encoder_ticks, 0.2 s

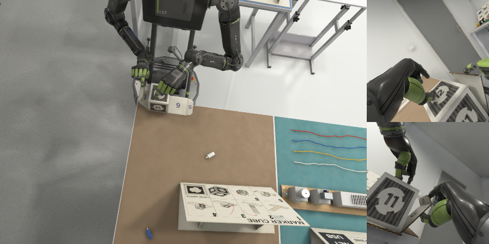R joints -17 21 -39 113 54 49 -54, 386 -96 73, 98 9 -17, 18 -5 98, 23, tips 14 22 124, 15 76 125, 6 44 75, -10 41 66, -21 39 60. L joints 20 24 -44 131 -1 -54 32, 442 -9 128, 55 -36 -75, -64 40 -66, 22, tips 15 -22 124, 15 -73 125, 6 -43 74, -10 -40 66, -21 -39 59. Torso joints 374. Base. Camera 936 32 1101, -36 7 -93, -10 99 12
1849,2283,1606,3335,2658,2607,1436,23,14,22,124,15,76,125,6,44,75,-10,41,66,-21,39,60,2272,2323,1545,3543,2040,1434,2418,22,15,-22,124,15,-73,125,6,-43,74,-10,-40,66,-21,-39,59,374,0,0,2048

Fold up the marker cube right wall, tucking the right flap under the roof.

1854,2275,1598,3318,2644,2606,1424,21,15,22,124,15,74,125,6,43,74,-10,41,66,-21,39,60,2265,2324,1542,3535,2036,1441,2418,44,15,1,124,15,-73,125,6,-43,74,-10,-40,66,-21,-39,59,374,0,0,2048
